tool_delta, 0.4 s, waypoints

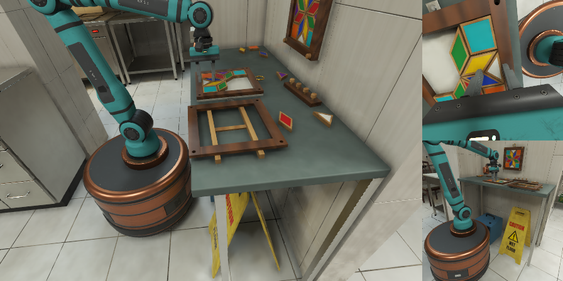R -41 335 821, 0 99 -11, -100 0 -7, 44. Camera 1232, -4 63 78, 100 6 0

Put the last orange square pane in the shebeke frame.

R464477476502501485504
